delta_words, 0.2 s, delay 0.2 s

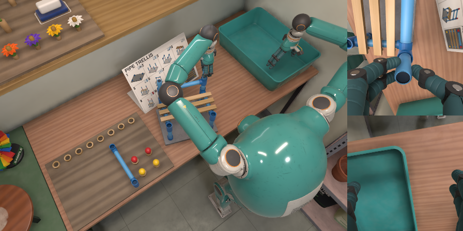R 525 995 866, 0 100 0, -88 0 -47, 126, tips 0 -75 146, 12 74 147, -12 74 147. L 126 962 769, 1 100 -2, -26 2 97, 13, tips 0 16 144, 12 -14 146, -12 -15 146. Base. Camera 2093, -2 88 48, 100 3 0

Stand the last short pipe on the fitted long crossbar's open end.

R up 1 tipaway 0 L up 1 open 16t500509500i500490500m500490500 B500500500
